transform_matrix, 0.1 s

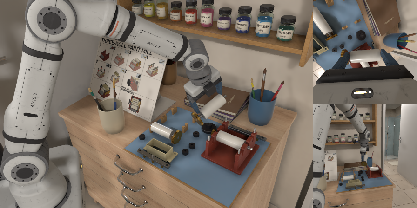R 639 78 203, 34 24 -91, 90 21 39, 93. Camera 295 -613 722, 19 80 -57, 96 -27 -7
matrix: -0.286 0.897 0.338 0.639 0.947 0.211 0.241 0.078 0.144 0.389 -0.910 0.203; gripper: 0.093

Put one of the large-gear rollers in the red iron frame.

matrix: -0.032 0.933 0.360 0.644 0.967 -0.062 0.248 0.054 0.253 0.356 -0.900 0.204; gripper: 0.083
